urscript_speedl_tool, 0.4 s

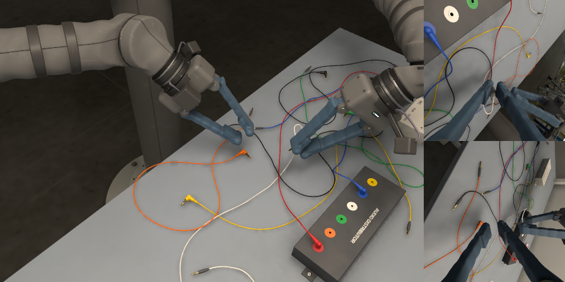R 55 537 497, 71 69 -16, 71 -70 8, 14. L 160 530 453, -66 75 0, -75 -66 -7, 6. Camera 594, 0 75 66, 100 0 0

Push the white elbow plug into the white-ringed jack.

speedl(in_tool([-0.058, 0.082, -0.002, -0.14, 0.35, -0.10]), a=5) # right
rq_move(226) # right
speedl(in_tool([0.055, 0.002, -0.058, 0.54, 0.07, -0.28]), a=5) # left
rq_move(255) # left
